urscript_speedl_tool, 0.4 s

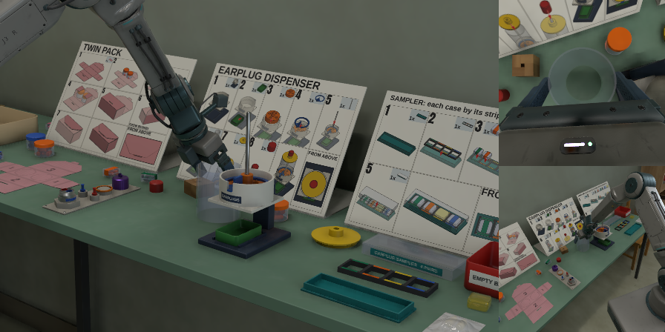R -51 537 1670, 40 85 34, 64 0 -77, 110. Camera 623, 1 29 96, 100 -3 0

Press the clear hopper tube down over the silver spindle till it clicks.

speedl(in_tool([0.000, -0.001, 0.001, -0.01, 0.00, 0.02]), a=5)
rq_move(93)
